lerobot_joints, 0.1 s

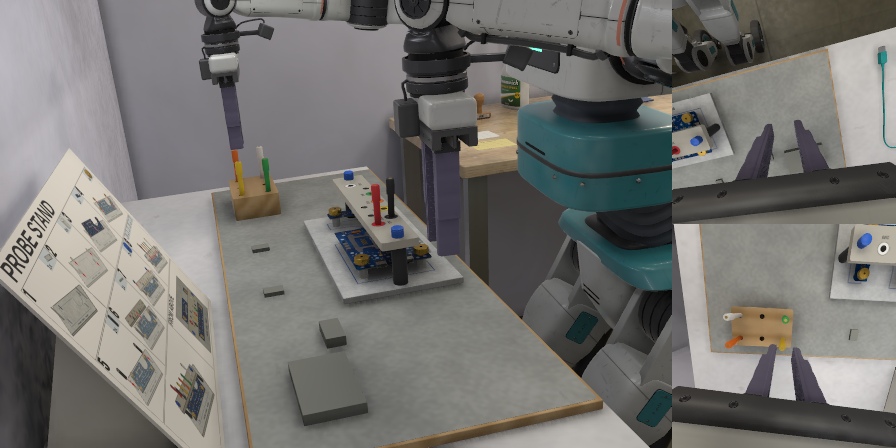R joints 100 24 -92 44 95 -98 19, 622 -270 167, -1 1 -100, 0 100 1, 25. L joints 116 72 -102 118 -77 97 -134, 375 327 165, 0 0 -100, 0 100 0, 34. Torso joints 312. Base. Camera 550 1031 461, -7 -93 -35, -99 11 -9
{"right_j1.pos": 99.6, "right_j2.pos": 24.4, "right_j3.pos": -92.1, "right_j4.pos": 43.6, "right_j5.pos": 95.2, "right_j6.pos": -97.8, "right_j7.pos": 19.3, "right_grip.pos": 20, "left_j1.pos": 115.7, "left_j2.pos": 71.7, "left_j3.pos": -102.2, "left_j4.pos": 118.3, "left_j5.pos": -77.2, "left_j6.pos": 97.1, "left_j7.pos": -133.6, "left_grip.pos": 27, "t1.pos": 312.4, "forward.pos": 0.0, "left.pos": 0.0, "turn_left.pos": 0.0}

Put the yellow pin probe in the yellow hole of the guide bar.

{"right_j1.pos": 97.6, "right_j2.pos": 25.2, "right_j3.pos": -92.2, "right_j4.pos": 45.1, "right_j5.pos": 94.0, "right_j6.pos": -95.5, "right_j7.pos": 20.0, "right_grip.pos": 20, "left_j1.pos": 115.6, "left_j2.pos": 71.7, "left_j3.pos": -102.2, "left_j4.pos": 118.3, "left_j5.pos": -77.2, "left_j6.pos": 97.1, "left_j7.pos": -133.6, "left_grip.pos": 27, "t1.pos": 312.5, "forward.pos": -0.1, "left.pos": 0.0, "turn_left.pos": 0.0}
